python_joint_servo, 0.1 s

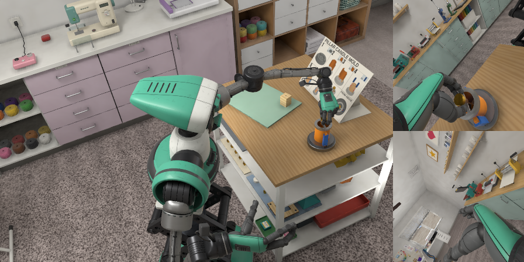R joints -1 38 67 136 -83 68 -97, 352 -363 512, 53 85 9, 85 -52 -4, 96, tips 15 -12 123, 21 106 124, 4 106 125, -13 107 122, -28 104 102. L joints 94 54 -98 42 134 -82 -93, 563 433 158, 1 1 -100, -26 97 0, 26, tips 15 -23 124, 24 -64 126, 6 -65 125, -10 -43 56, -22 -42 51. Torso joints 262. Base. Camera 368 -942 1369, -23 71 -67, 97 18 -14
right.servo_j([-0.022, 0.668, 1.173, 2.371, -1.453, 1.180, -1.699])
right.gripper.move(0.096)
right.move_thumb(0.015, -0.012, 0.123)
right.move_index(0.021, 0.106, 0.124)
right.move_middle(0.004, 0.106, 0.125)
right.move_ring(-0.013, 0.107, 0.122)
right.move_little(-0.028, 0.104, 0.102)
left.servo_j([1.644, 0.939, -1.712, 0.732, 2.332, -1.437, -1.615])
left.gripper.move(0.026)
left.move_thumb(0.015, -0.023, 0.124)
left.move_index(0.024, -0.064, 0.126)
left.move_middle(0.006, -0.065, 0.125)
left.move_ring(-0.010, -0.043, 0.056)
left.move_little(-0.022, -0.042, 0.051)
torso.move(0.262)
base.move(0.000, 0.000, 0.000)

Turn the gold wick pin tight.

right.servo_j([-0.018, 0.676, 1.176, 2.369, -1.451, 1.180, -1.693])
left.servo_j([1.720, 1.118, -1.789, 1.046, 2.284, -1.146, -1.239])
left.gripper.move(0.032)
left.move_thumb(0.015, -0.020, 0.124)
left.move_index(0.024, -0.069, 0.126)
left.move_middle(0.006, -0.069, 0.125)
torso.move(0.260)
base.move(0.000, 0.000, -0.001)
